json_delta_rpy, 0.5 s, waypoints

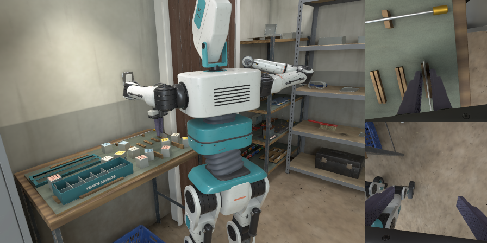R 288 -330 219, 0 0 -100, 0 -100 0, 128. L 575 138 40, 0 0 -100, 40 -92 0, 17. Base. Camera -864 523 566, 89 -34 -29, -37 -93 -6

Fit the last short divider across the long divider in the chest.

{"right": {"position": {"x": -0.4, "y": -0.2, "z": -0.5}}, "left": {"position": {"x": -0.1, "y": -0.6, "z": -0.1}, "rotation": {"roll": -0.3, "pitch": 0.4, "yaw": 0.4}, "grip": 0.00}}
